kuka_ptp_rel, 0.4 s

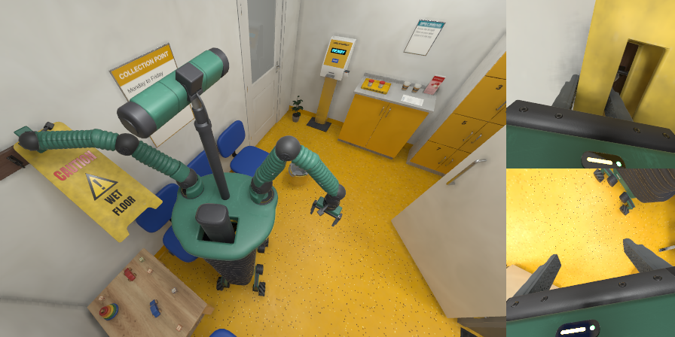R joints 111 14 10 126 -3 41 -70, -13 -527 1281, 0 0 -100, 49 87 0, 110. L joints 98 26 -10 56 56 54 32, 55 859 1701, 42 81 -41, -18 -37 -91, 41. Torso joints 962. Base. Camera -493 -261 2286, 61 11 -78, 12 -99 -5

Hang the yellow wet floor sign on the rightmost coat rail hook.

R: PTP_REL {A1 0.03, A2 0.34, A3 -0.03, A4 -0.35, A5 -0.04, A6 0.08, A7 -0.05}
L: PTP_REL {A1 0.01, A2 -0.12, A3 -0.24, A4 -0.28, A5 -0.47, A6 0.64, A7 0.42}
L: GRIP(31.0)
